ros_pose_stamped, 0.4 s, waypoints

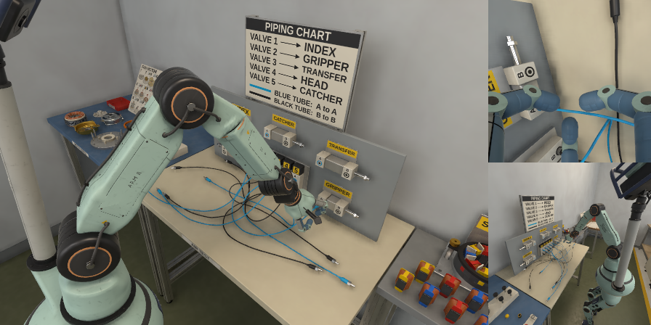R 560 -213 109, 60 -18 -78, -51 67 -54, 23, tips 0 -20 132, 17 10 133, -17 10 133. Base. Camera -125 -561 799, 61 58 -55, 69 -72 0
pose: {position: {x: 0.5602, y: -0.2131, z: 0.1087}, orientation: {x: -0.349, y: 0.877, z: -0.205, w: 0.259}}
gripper: {position: 0.0234}
thumb: {thumb_x: 0.0000, thumb_y: -0.0198, thumb_z: 0.1324}
index: {index_x: 0.0171, index_y: 0.0096, index_z: 0.1326}
middle: {middle_x: -0.0170, middle_y: 0.0101, middle_z: 0.1328}
base: {forward: 0.0000, left: 0.0000, turn_left: 0.000}

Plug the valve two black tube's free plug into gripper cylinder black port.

pose: {position: {x: 0.5375, y: -0.2455, z: 0.0979}, orientation: {x: -0.191, y: 0.948, z: -0.221, w: 0.128}}
gripper: {position: 0.0235}
thumb: {thumb_x: 0.0000, thumb_y: -0.0206, thumb_z: 0.1328}
index: {index_x: 0.0176, index_y: 0.0099, index_z: 0.1324}
middle: {middle_x: -0.0177, middle_y: 0.0100, middle_z: 0.1326}
base: {forward: 0.0002, left: 0.0000, turn_left: 0.000}
